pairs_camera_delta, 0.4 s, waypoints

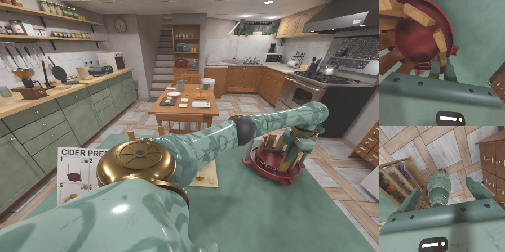R 347 445 -190, -1 85 52, -28 50 -82, 110. L 426 136 584, 0 86 51, -7 51 -86, 11. Base. Head 72 31. Camera 554, 0 -86 -51

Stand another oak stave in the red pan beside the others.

R: position x=+0 y=+0 z=+0 | L: position x=+0 y=+9 z=+5 rotation rx=+0.1 ry=+0.0 rz=-0.1 grip=-11 | base forward=+0 left=+0 turn_left=+0.0
